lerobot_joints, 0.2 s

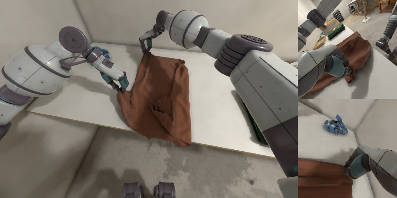R joints 114 16 -83 50 101 -53 -33, 983 25 54, 2 4 -100, 51 86 4, 0, tips 21 47 153, 29 64 155, 4 58 154. L joints 78 51 -41 117 100 -85 -46, 578 153 90, 0 -3 -100, 20 98 -3, 0, tips 26 -56 152, 30 -75 152, 8 -64 156. Torso joints 354. Base. Head 0 55. Camera 231 0 493, 57 0 -82, 0 -100 0
{"right_j1.pos": 113.9, "right_j2.pos": 16.0, "right_j3.pos": -82.9, "right_j4.pos": 50.0, "right_j5.pos": 100.8, "right_j6.pos": -53.4, "right_j7.pos": -32.9, "right_grip.pos": 0, "right_thumb_x.pos": 21.3, "right_thumb_y.pos": 46.8, "right_thumb_z.pos": 153.5, "right_index_x.pos": 29.2, "right_index_y.pos": 64.2, "right_index_z.pos": 155.3, "right_middle_x.pos": 4.1, "right_middle_y.pos": 58.4, "right_middle_z.pos": 153.8, "left_j1.pos": 78.5, "left_j2.pos": 51.0, "left_j3.pos": -40.6, "left_j4.pos": 117.3, "left_j5.pos": 100.0, "left_j6.pos": -85.2, "left_j7.pos": -46.0, "left_grip.pos": 0, "left_thumb_x.pos": 25.9, "left_thumb_y.pos": -55.8, "left_thumb_z.pos": 152.0, "left_index_x.pos": 30.4, "left_index_y.pos": -75.5, "left_index_z.pos": 152.3, "left_middle_x.pos": 8.3, "left_middle_y.pos": -64.4, "left_middle_z.pos": 155.5, "t1.pos": 354.1, "forward.pos": 0.0, "left.pos": 0.0, "turn_left.pos": 0.0, "pan.pos": 0.0, "tilt.pos": 55.0}

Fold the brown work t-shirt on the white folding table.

{"right_j1.pos": 113.9, "right_j2.pos": 16.5, "right_j3.pos": -82.7, "right_j4.pos": 50.8, "right_j5.pos": 100.7, "right_j6.pos": -53.1, "right_j7.pos": -32.8, "right_grip.pos": 0, "right_thumb_x.pos": 26.3, "right_thumb_y.pos": 82.6, "right_thumb_z.pos": 137.7, "right_index_x.pos": 28.6, "right_index_y.pos": 38.2, "right_index_z.pos": 143.2, "right_middle_x.pos": 6.8, "right_middle_y.pos": 48.3, "right_middle_z.pos": 148.0, "left_j1.pos": 78.3, "left_j2.pos": 52.4, "left_j3.pos": -39.6, "left_j4.pos": 117.8, "left_j5.pos": 101.9, "left_j6.pos": -86.1, "left_j7.pos": -47.0, "left_grip.pos": 0, "left_thumb_x.pos": 26.3, "left_thumb_y.pos": -84.7, "left_thumb_z.pos": 137.1, "left_index_x.pos": 29.4, "left_index_y.pos": -61.3, "left_index_z.pos": 146.9, "left_middle_x.pos": 7.2, "left_middle_y.pos": -49.6, "left_middle_z.pos": 147.5, "t1.pos": 354.1, "forward.pos": -0.2, "left.pos": 0.0, "turn_left.pos": 0.0, "pan.pos": 0.0, "tilt.pos": 55.0}
